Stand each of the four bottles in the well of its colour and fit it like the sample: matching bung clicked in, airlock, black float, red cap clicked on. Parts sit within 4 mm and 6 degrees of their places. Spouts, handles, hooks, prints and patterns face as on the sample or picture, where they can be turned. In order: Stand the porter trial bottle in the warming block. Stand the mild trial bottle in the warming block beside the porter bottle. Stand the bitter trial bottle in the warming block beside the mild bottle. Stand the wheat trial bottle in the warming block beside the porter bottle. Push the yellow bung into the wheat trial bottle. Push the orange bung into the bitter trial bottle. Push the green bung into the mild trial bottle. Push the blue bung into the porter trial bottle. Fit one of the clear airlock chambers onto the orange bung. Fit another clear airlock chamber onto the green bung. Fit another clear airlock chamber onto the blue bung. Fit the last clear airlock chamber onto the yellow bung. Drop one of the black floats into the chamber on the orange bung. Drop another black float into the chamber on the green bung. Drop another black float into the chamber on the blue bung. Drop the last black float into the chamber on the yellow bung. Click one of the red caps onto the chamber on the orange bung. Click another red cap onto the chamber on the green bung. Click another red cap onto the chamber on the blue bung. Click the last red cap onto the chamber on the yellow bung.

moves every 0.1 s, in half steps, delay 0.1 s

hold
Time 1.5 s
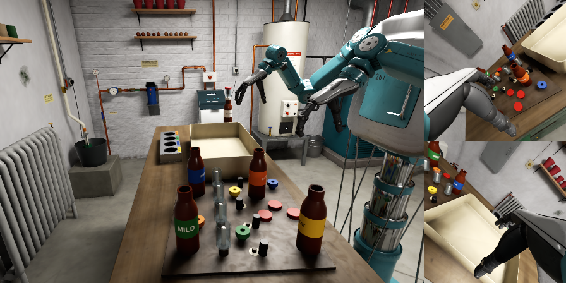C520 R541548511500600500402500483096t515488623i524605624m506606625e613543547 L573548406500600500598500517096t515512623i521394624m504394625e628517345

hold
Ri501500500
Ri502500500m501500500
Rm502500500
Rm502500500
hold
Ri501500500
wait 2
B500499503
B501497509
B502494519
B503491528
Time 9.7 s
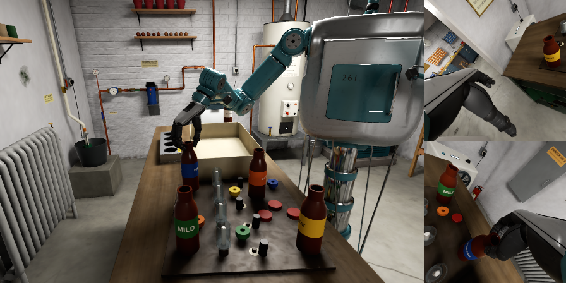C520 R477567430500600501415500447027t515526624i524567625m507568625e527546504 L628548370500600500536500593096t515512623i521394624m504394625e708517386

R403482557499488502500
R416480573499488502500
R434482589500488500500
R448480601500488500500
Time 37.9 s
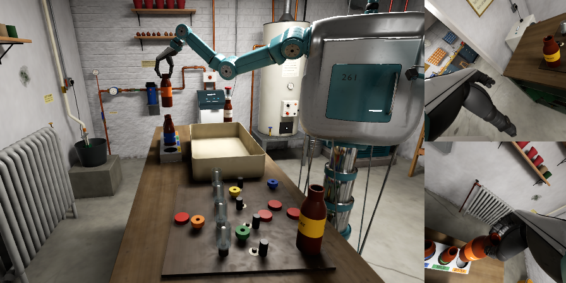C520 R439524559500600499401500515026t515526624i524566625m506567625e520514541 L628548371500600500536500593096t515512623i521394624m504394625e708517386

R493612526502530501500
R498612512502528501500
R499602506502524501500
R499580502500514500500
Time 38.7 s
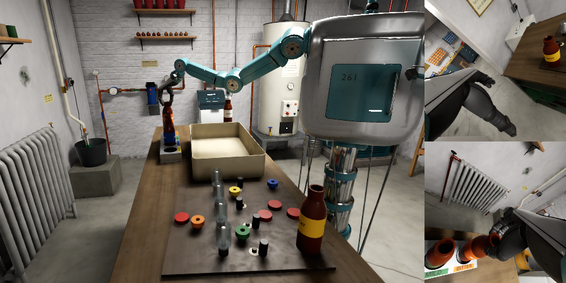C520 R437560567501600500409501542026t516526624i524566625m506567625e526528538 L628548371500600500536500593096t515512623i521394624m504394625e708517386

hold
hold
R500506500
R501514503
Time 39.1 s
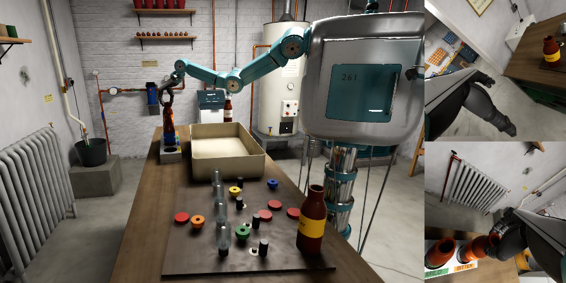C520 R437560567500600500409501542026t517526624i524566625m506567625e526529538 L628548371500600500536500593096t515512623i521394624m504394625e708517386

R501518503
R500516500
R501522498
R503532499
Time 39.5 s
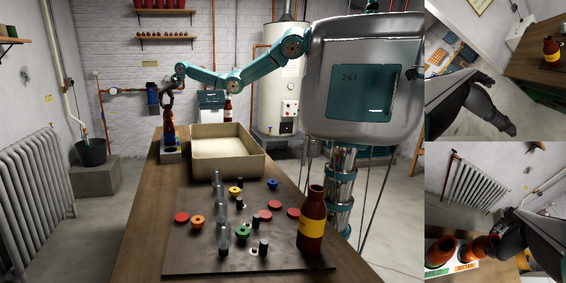C520 R437564567500600500409501542026t517526624i524566625m506567625e527530537 L628548371500600500536500593096t515512623i521394624m504394625e708517386

R500536500t500515496m500492497
R500534500
R500526500
R502516501
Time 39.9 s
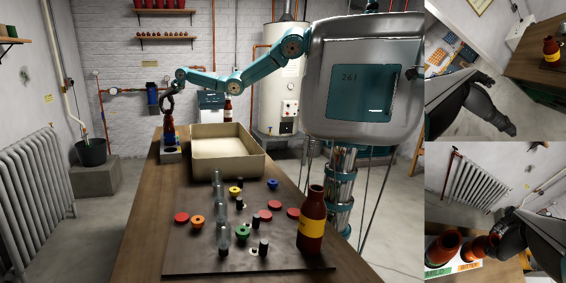C520 R437571567501600500409501542026t517526624i524566625m506567625e527531536 L628548371500600500536500593096t515512623i521394624m504394625e708517386

R500506500
hold
hold
Rt499515496
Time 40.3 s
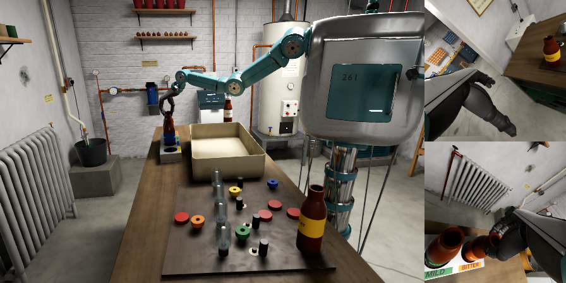C520 R437573567500600500409500542026t517526624i524566625m506567625e527532536 L628548370500600500536500593096t515512623i521394624m504394625e708517386

hold
R502506501t499507499i499496499m500496499
R502504501t501500500i500501500m500499500
R502502501t500499500m500501500
Rt500499500i500502500m500502500
R502500501t500498500i500502500m500502500
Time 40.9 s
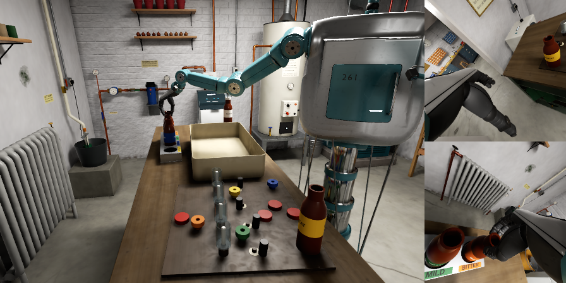C520 R437573567500600500409500542029t517524624i524567625m506568625e527532536 L628548370500600500536500593096t515512623i521394624m504394625e708517386

R502498501t500498500i500503500m500503500
R500484500t499492500i500510500m500508500
R500464500t499493500i500511500
R506452480500498500500t499495500i500508500
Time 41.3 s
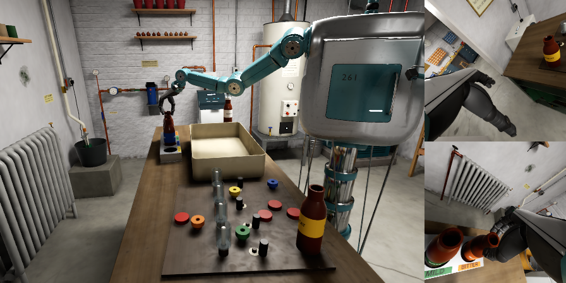C520 R437571567500600500409501542040t516519624i524575625m506574625e528532536 L628548370500600500536500593096t515512623i521394624m504394625e708517386

R520458445500494500500i500501500m500502500
R534472416500490500500
R538484400500484500500e537546490
R539490394500482500500
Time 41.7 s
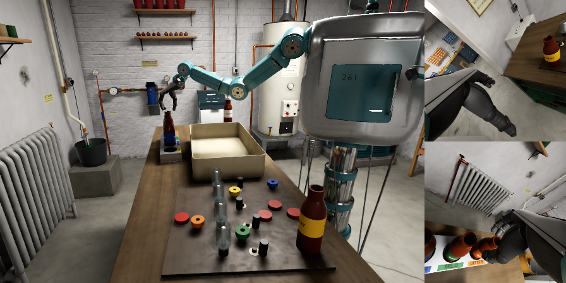C520 R442563555500600500407500537047t516516624i524578625m506577625e531536535 L628548370500600500536500593096t515512623i521394624m504394625e708517386

R540494392498482499500
R540494392498480499500
R542494393498478499500
R543496391498478499500
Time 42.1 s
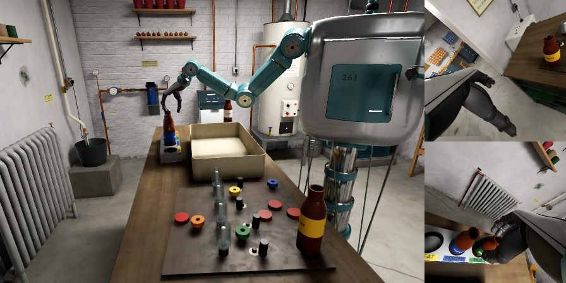C520 R450561533499600501403499524047t515516624i524578626m506577625e538545532 L628548370500600500536500593096t515512623i521394624m504394625e708517386

R541496390499478497500
R540496392499478497500
R540494392498476499500
R542494393498476499500
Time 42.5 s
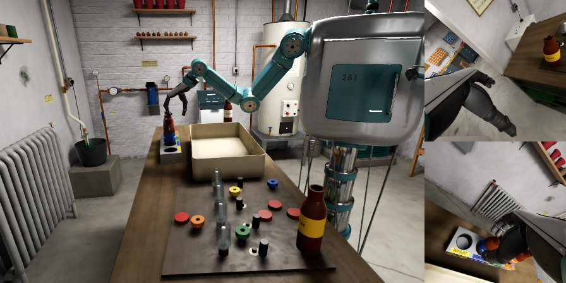C520 R459560510500600501400500508047t515516624i524578626m506577625e542550528 L628548370500600500536500593096t515512623i521394624m504394625e708517386

R542494393498476499500
R542494393498476499500
R545496395498476499500e495506479
R547496396498476499500
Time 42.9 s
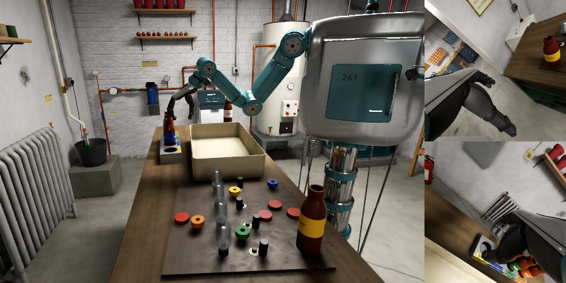C520 R468559488499600500400499491047t515516624i524578626m506577625e542552523 L628548370500600500536500593096t515512623i521394624m504394625e708517386

R549494399498474499500
R552492399498474499500
R554494400501474498500
R556494401500474500500
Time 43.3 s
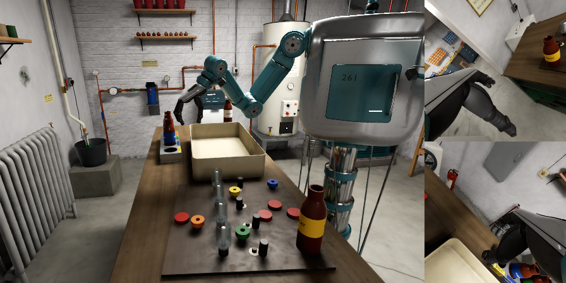C520 R480557466500600500404500473047t515516624i524578626m506577625e541553517 L628548371500600500536500593096t515512623i521394624m504394625e708517386

R557494403498474499500
R558494404498476499500
R560494405498476499500
R563492404498474499500
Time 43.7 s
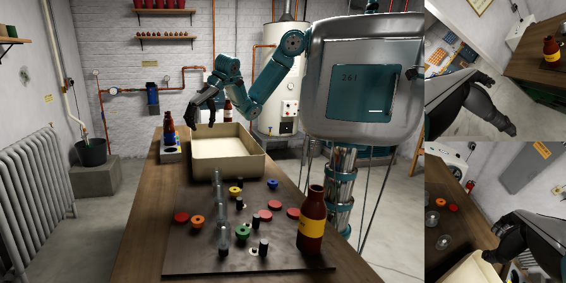C520 R492556446500600500410500456047t515516624i524578626m506577625e538554509 L628548371500600500536500593096t515512623i521394624m504394625e708517386

R566494406498474499500
R567494409500476500500
R568494412500476500500
R572494412499476497500
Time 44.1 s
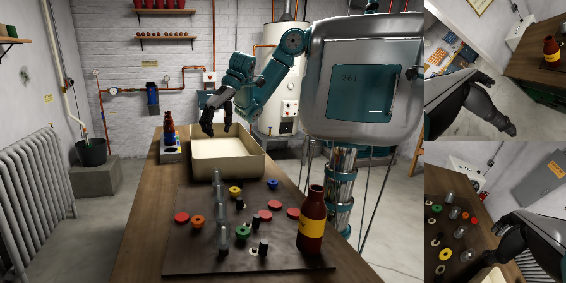C520 R506555427499600501420500441047t515516624i524578626m506577625e537554497 L628548370500600500536500593096t515512623i521394624m504394625e708517386

R572494412499476497500
R572494412498476499500
R573494414498476499500
R573494414498478499500
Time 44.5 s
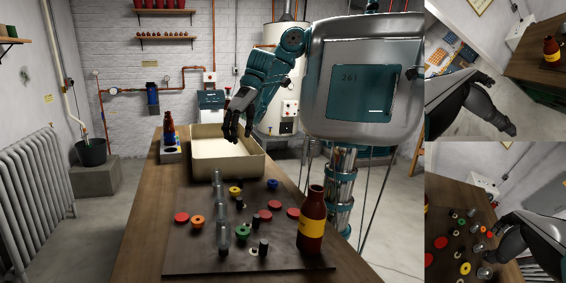C520 R521554408500600501431500427047t515516624i524578626m506577625e539553482 L628548370500600500536500593096t515512623i521394624m504394625e708517386

R574494413498478499500
R574494413500480500500
R573494414500480500500
R573496414498480499500e527478437
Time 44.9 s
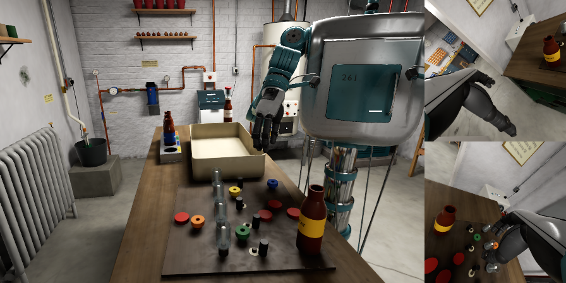C520 R537553390500600501443501418047t515516624i524578626m506577625e544551467 L628548370500600500536500593096t515512623i521394624m504394625e708517386

R574498413498480499500e512470443
R570506415498482499500e502464449
R565516421498484499500e494460456
R550528441498490499500e493472471
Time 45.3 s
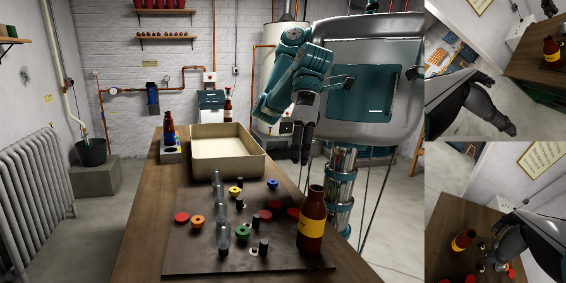C520 R552553372500600501455501411047t515516624i524578626m506577625e547544455 L628548370500600500536500593096t515512623i521394624m504394625e708517386

R527538467e499492493
R508536489
R501522498
hold
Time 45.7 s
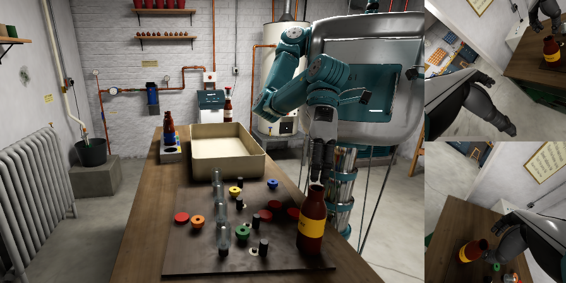C520 R558560366500600500457500410047t515516624i524578626m506577625e547541451 L628548370500600500536500593096t515512623i521394624m504394625e708517386

hold
hold
hold
R499516502
R500532500t500503500i500497500m500497500
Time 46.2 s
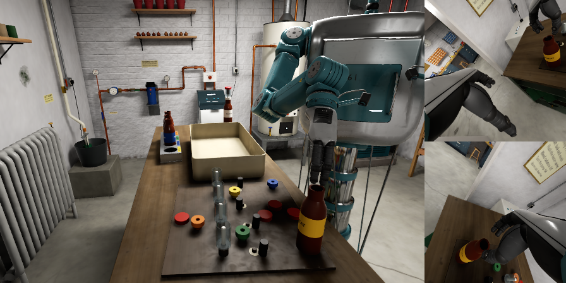C520 R558560366500600500457500410047t515516624i524578626m506577625e548541452 L628548370500600500536500593096t515512623i521394624m504394625e708517386

R500542500i500499500m500499500
R500542500t500508499i500496499m500497499
R500538500t499500500i500499500m500500501
R500532500t500505500i500497500m500497500
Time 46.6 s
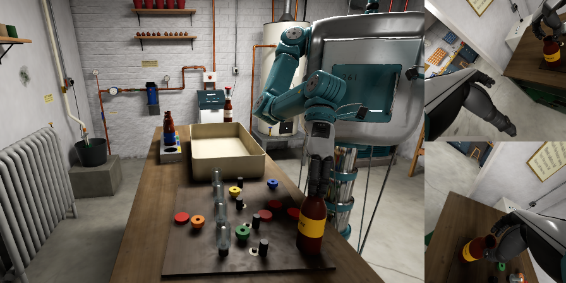C520 R558569366500600500457500409039t516521624i524575625m506575625e548544454 L628548370500600500536500593096t515512623i521394624m504394625e708517386

R500518500t500499500i500499500m500499500
Rt500504500i500498500m500498500
R500500500t500499500
Rt500501500i500498500m500498500
Rt500504500i500495500m500495500
Rt500504500m500495500
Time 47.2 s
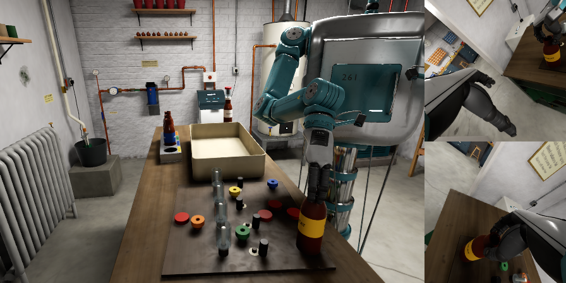C520 R558572366500600500457500410035t515522624i524572625m506572625e549545456 L628548370500600500536500593096t515512623i521394624m504394625e708517386

Rt500504500i500496500m500495500
Rt500499500i500501500m500495500
Rt500504499i500498499m500498499
Rt501511498i499495499m500496498
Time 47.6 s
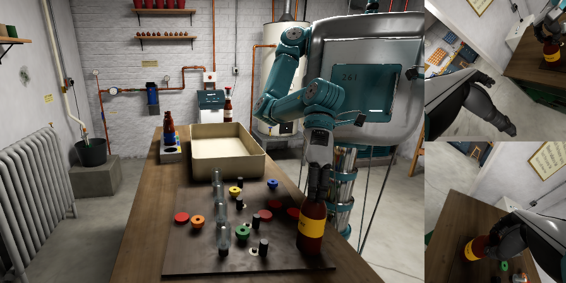C520 R558572366500600500457500410029t515524624i524569625m506567626e549545456 L628548370500600500536500593096t515512623i521394624m504394625e708517386

hold
R500498500t500508498
R500486500t500509498
R499468502500498500500
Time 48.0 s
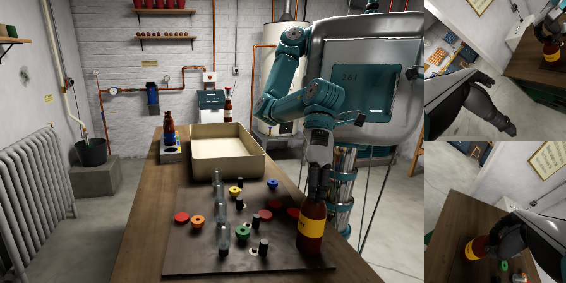C520 R558572366500600500457500410027t516526624i524569625m506568625e549545455 L628548370500600500536500593096t515512623i521394624m504394625e708517386

R495440504t500511497i500493498m500494498
R489418512500498500500t501512497m500493498
R474408527500498500500t501514496i499492498
R458412544500496500500t501515496m499493497
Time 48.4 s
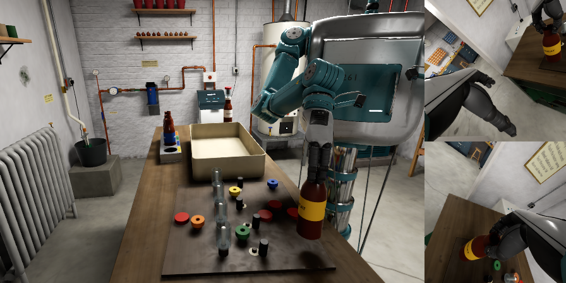C520 R556559368500600500459500409026t515526624i524568625m507567625e547543453 L628548370500600500536500593096t515512623i521394624m504394625e708517386

R444430558
R433448570502496501500
R427468577502496501500e441496559
R425482580500496500500e442500571
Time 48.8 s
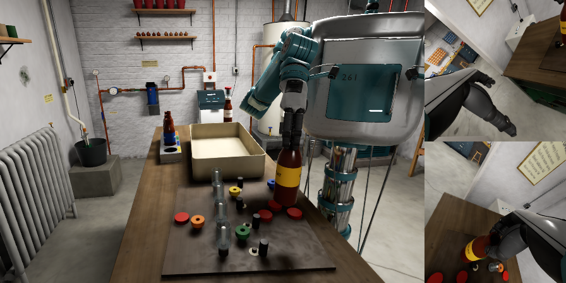C520 R544546380500600500461500408026t515527624i524568625m506567625e537540458 L628548370500600500536500593096t515512623i521394624m504394625e708517386

R422492581501496498500
R422496581503496499500
R422496581502496501500
R424496582500496500500
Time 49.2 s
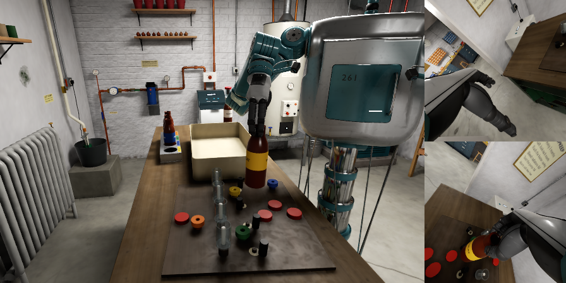C520 R527544397500600500464500407026t515527624i524568625m506567625e526540474 L628548370500600500536500593096t515512623i521394624m504394625e708517386

R425496585500496500500
R425496585502494501500
R428496584502494501500
R430496585500496500500
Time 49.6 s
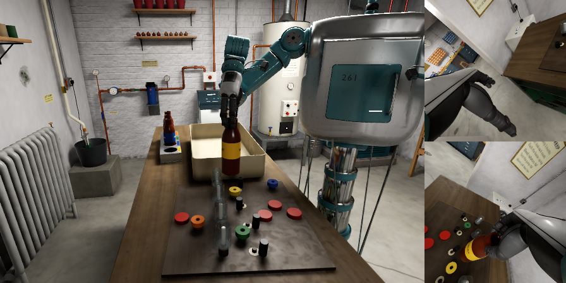C520 R511544415500600500468500405026t515527624i524568625m506567625e520538494 L628548370500600500536500593096t515512623i521394624m504394625e708517386

R430496587500496500500
R429496589502496501500e511498565
R431496590502496501500
R434496589500496500500
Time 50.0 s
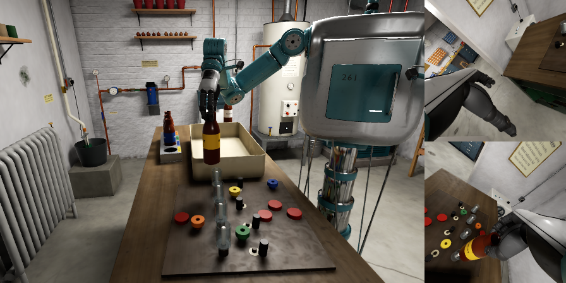C520 R497543433500600500471500404026t515527624i524568625m506567625e520537510 L628548371500600500536500593096t515512623i521394624m504394625e708517386

R436496590500496500500
R437496591502496501500
R438496594502496501500
R440496595502496501500
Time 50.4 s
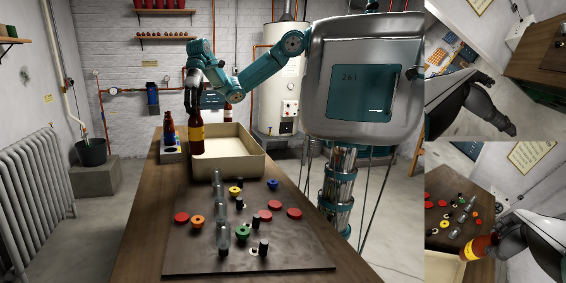C520 R483543452500600500474500403026t515527624i524568625m506567625e523537520 L628548370500600500536500593096t515512623i521394624m504394625e708517387

R440496595502496501500
R443496594502496501500
R443496594502496501500
R443496597502496501500e489470528
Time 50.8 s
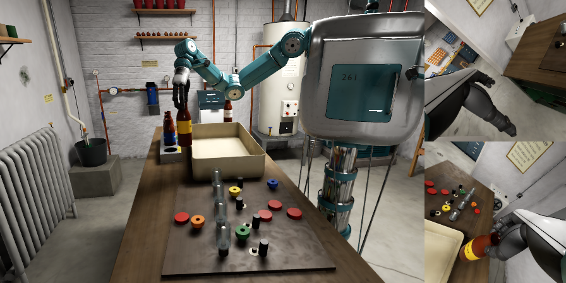C520 R470543472500600499478500403026t515527624i524568625m506567625e523535525 L628548370500600500536500593096t515512623i521394624m504394625e708517387

R443498597502496501500e488460535
R444504595502496501500e486460526
R444514592502496501500e485462515
R448528588
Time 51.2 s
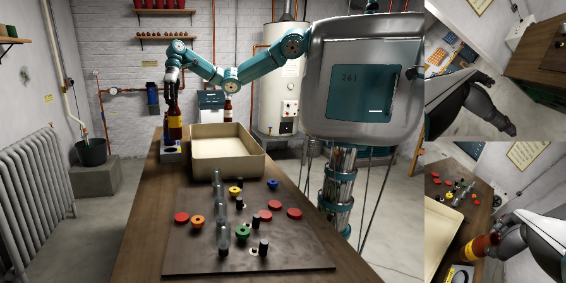C520 R458543492500600499481499402026t515527624i524568625m506567625e521527531 L628548371500600500536500593096t515512623i521394624m504394625e708517386

R456548574502498501500
R468564555502498501500
R482564529502498501500i499492498m501494498
R494550511
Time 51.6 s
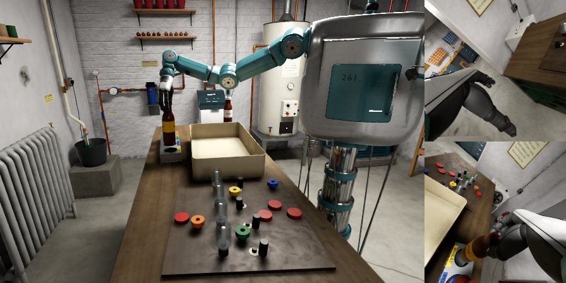C520 R450554506500600499483500402026t515527624i524568625m506567625e518522532 L628548371500600500536500593096t515512623i521394624m504394625e708517386

R500528500
R501510498
hold
R500498500
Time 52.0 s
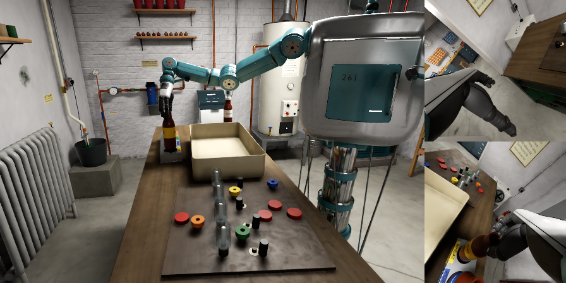C520 R449560507500600500483500401026t515527624i524568625m507567625e519524531 L628548370500600500536500593096t515512623i521394624m504394625e708517386

hold
hold
R500506500
R500514500
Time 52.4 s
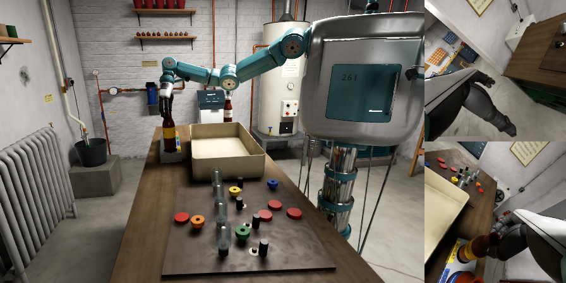C520 R449560507500600500483500401026t515527624i524568625m507567625e519524531 L628548370500600500536500593096t515512623i521394624m504394625e708517386

R500516500
R500516500
R500522500
R500530500
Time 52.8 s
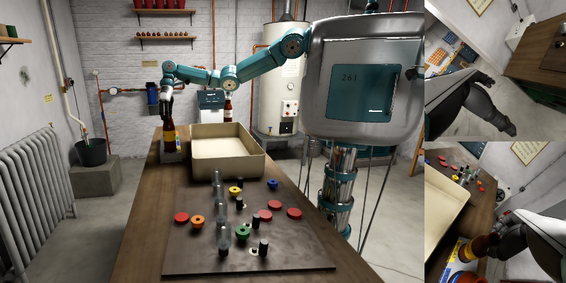C520 R449564507500600500483500401026t515527624i524568625m507567625e519525531 L628548370500600500536500593096t515512623i521394624m504394625e708517386

R500534500
R500534500
R501528498
R501516498
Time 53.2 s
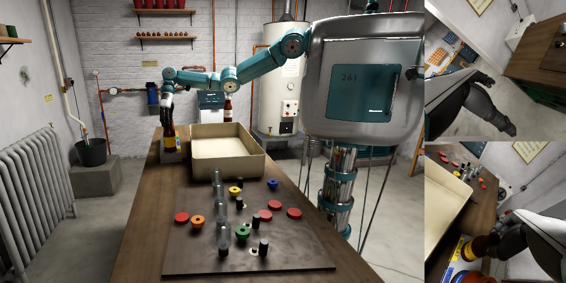C520 R449572507500600500483500401026t515527624i524568625m507567625e520527530 L628548370500600500536500593096t515512623i521394624m504394625e708517386

R500506500
hold
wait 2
Rt501508498i499496499m500497499
R500502500t499500500i500499500m500499500
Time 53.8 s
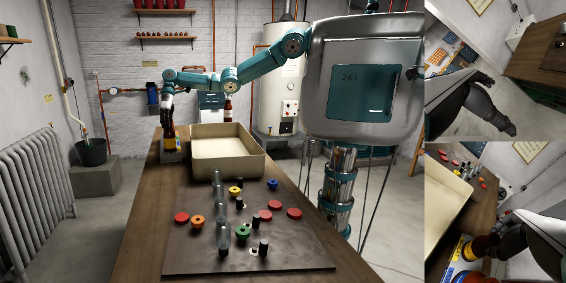C520 R449573507500600500483500401027t515526624i524568625m507568625e520527529 L628548370500600500536500593096t515512623i521394624m504394625e708517386

R500500500t500499500i500501500m500501500
Rt500499500i500502500m500502500
R499498502t500498500i500502500m500503500
R500494500t500501500i500499500m500500499
R500476500t500495500i500505500m500505500
R505458496t500491500i499510500m500508500
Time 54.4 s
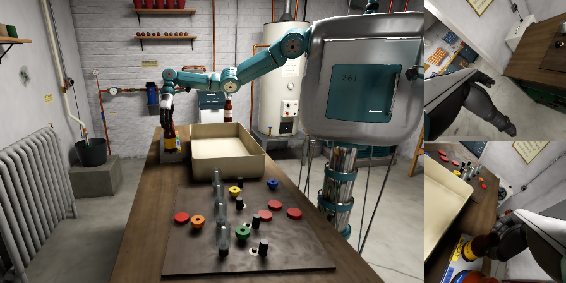C520 R449572507500600500483500401031t515524624i524571625m507570625e520527529 L628548370500600500536500593096t515512623i521394624m504394625e708517386

R521454473i499511500
R545466447500498500500i500504500m500505500
R559486427500496500500
R567504418498496499500i500498500
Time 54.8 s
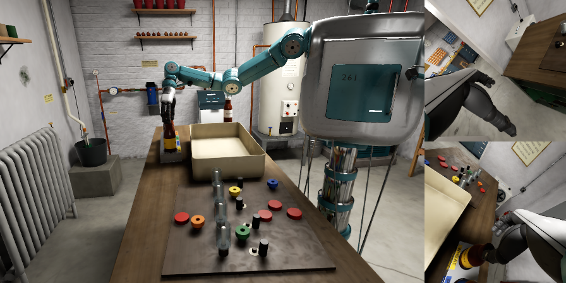C520 R453564501499600500483500401048t515516624i524580625m507578625e523530531 L628548371500600500536500593096t515512623i521394624m504394625e708517386

R569516414499496497500
R568520412498494499500
R568522412498494499500
R569524414498494499500
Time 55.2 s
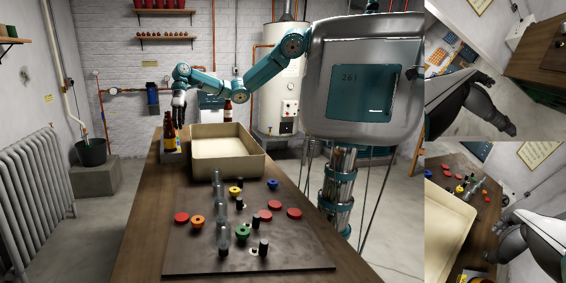C520 R468566484499600501487501401049t515515624i524579625m507579625e531540530 L628548371500600500536500593096t515512623i521394624m504394625e708517386

R569524414498494499500
R567524413498494499500
R567524413498494499500
R569522414498494499500
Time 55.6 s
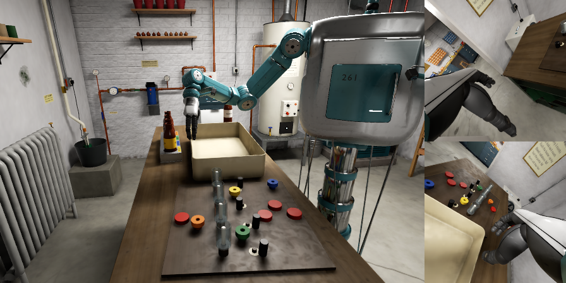C520 R482571466500600500491500400049t515515624i524579625m507579625e537547526 L628548370500600500536500593096t515512623i521394624m504394625e708517386

R569522414500494500500
R568522416500494500500
R566524415498494499500
R566526415498494499500
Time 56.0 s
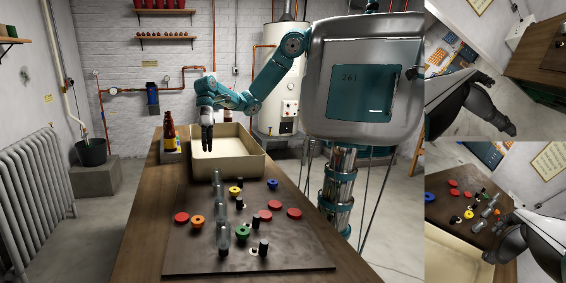C520 R497576448500600501495501400049t515515624i524579625m507579625e541552520 L628548370500600500536500593096t515512623i521394624m504394625e708517386

R568532416
R565538421500496500500
R556550430498496499500
R545560442498496499500
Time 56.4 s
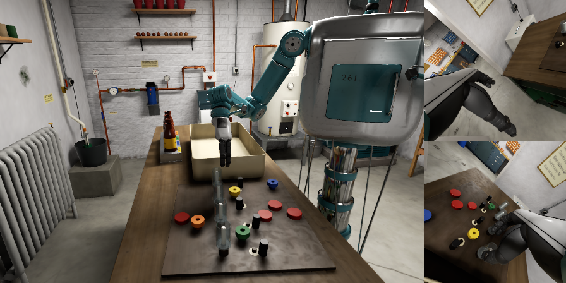C520 R511582430500600501498501400049t515515624i524579625m507579625e544557511 L628548370500600500536500593096t515512623i521394624m504394625e708517386

R527558467
R511548488e523510492
R503530499
R500512500
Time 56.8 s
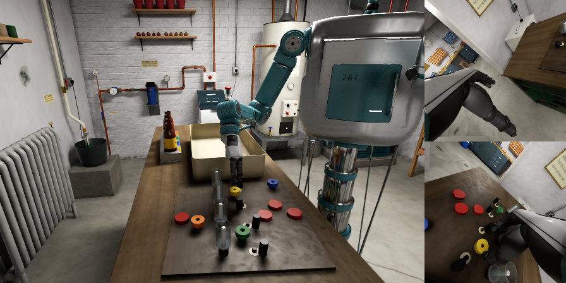C520 R517594422500600500500500400049t515515624i524579625m507579625e549560507 L628548370500600500536500593096t515512623i521394624m504394625e708517386

hold
hold
hold
R499520502i500499500m499499500
R499538502t501507500i500497500m499497500
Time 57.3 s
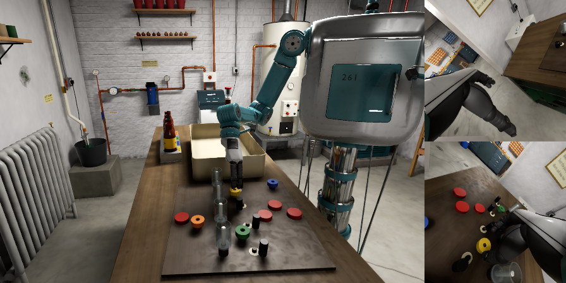C520 R517596422500600500500500400049t515515624i524579625m507579625e550560507 L628548370500600500536500593096t515512623i521394624m504394625e708517386

R500544500t500502500i500498500m500498500
R498536499t500505500i500498500m500498500
R499522502t501513498i499493499m500493499
R500508500t500502500i500499500m500499500
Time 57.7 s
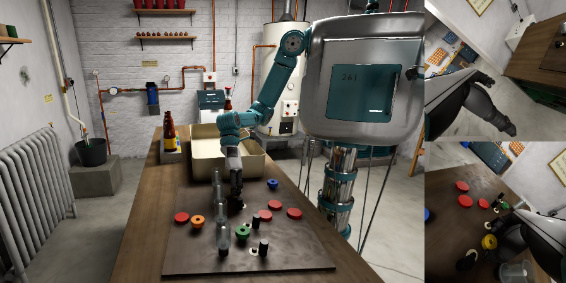C520 R517603422500600500500500400043t515519624i524576625m506577625e552560507 L628548370500600500536500593096t515512623i521394624m504394625e708517386

Rt500497500i501500500m500500501
R500500500t499496501m500499501
Rt500498500m500495500
Rt500499500m500494500
